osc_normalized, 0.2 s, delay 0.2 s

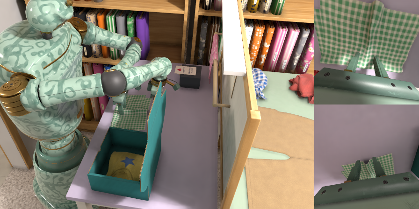R 497 101 83, -11 -1 -99, 0 -100 1, 35. L 333 103 20, 3 0 -100, 1 -100 0, 41. Base. Camera 663 -865 944, -12 74 -66, 99 16 0

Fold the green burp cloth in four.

[-0.067, -0.052, -0.023, -0.004, -0.026, 0.012, 0.31, -0.004, -0.045, 0.038, 0.003, -0.013, 0.016, 0.26, 0.000, 0.000, 0.000]
